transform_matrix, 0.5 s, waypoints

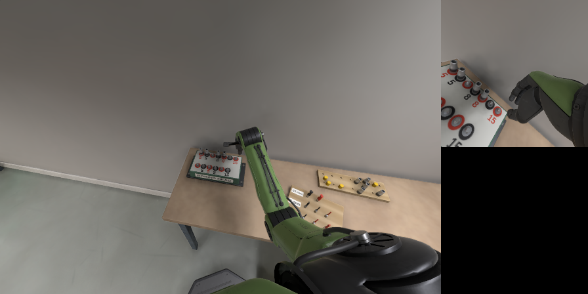R 598 -263 141, 3 -1 -100, 95 -30 3, 17, tips 15 31 124, 24 63 125, 6 63 125, -10 40 66. Base. Head -17 49. Camera 125 -25 755, 63 -19 -75, -30 -96 0
matrix: 0.305 0.952 0.029 0.598 0.952 -0.304 -0.014 -0.263 -0.004 0.032 -0.999 0.141; gripper: 0.017; thumb: 0.015 0.031 0.124; index: 0.024 0.063 0.125; middle: 0.006 0.063 0.125; ring: -0.010 0.040 0.066
base: 0.000 0.000 0.000
head: -0.300 0.850

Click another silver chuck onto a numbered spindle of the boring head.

matrix: 0.304 0.952 0.030 0.598 0.953 -0.303 -0.012 -0.262 -0.003 0.032 -0.999 0.140; index: 0.024 0.062 0.125
base: -0.056 0.006 -0.222
head: -0.297 0.850
